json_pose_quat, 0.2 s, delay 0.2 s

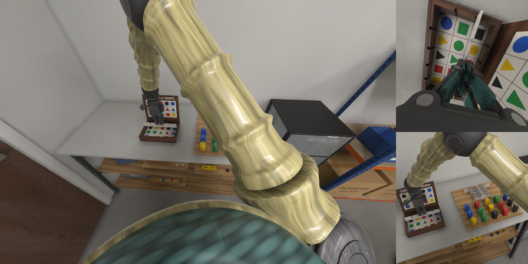R 818 -66 89, 0 0 -100, 88 -48 0, 3. Base. Head -24 46. Camera 124 -33 661, 64 -28 -72, -41 -91 0
{"arm": {"position": [0.818, -0.066, 0.089], "rotation": [0.000, 0.859, 0.512, 0.002], "gripper": 0.003}, "base": [0.000, 0.000, 0.000], "head": [-0.418, 0.799]}

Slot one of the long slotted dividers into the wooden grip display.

{"arm": {"position": [0.818, -0.066, 0.069], "rotation": [-0.001, 0.858, 0.514, 0.005], "gripper": 0.000}}
